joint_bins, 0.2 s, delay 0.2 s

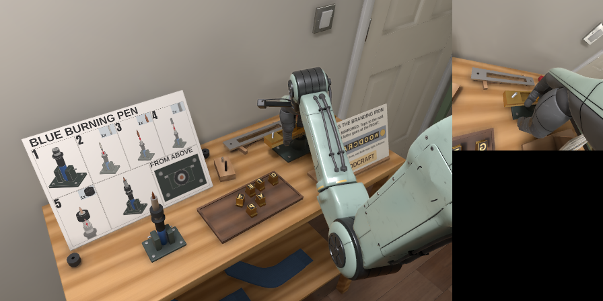R joints 5 12 107 -9 -83 14, 644 -66 950, 2 0 -100, 93 -36 2, 14, tips 19 33 148, 20 79 150, 8 53 89, -13 48 80. Torso joints 716. Base. Camera -63 294 1532, 75 -19 -63, -26 -96 -2

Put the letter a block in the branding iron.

111 122 131 104 118 167 30 128 128 128 128 128 128 128 128 128 128 128 128 128 128 128 128
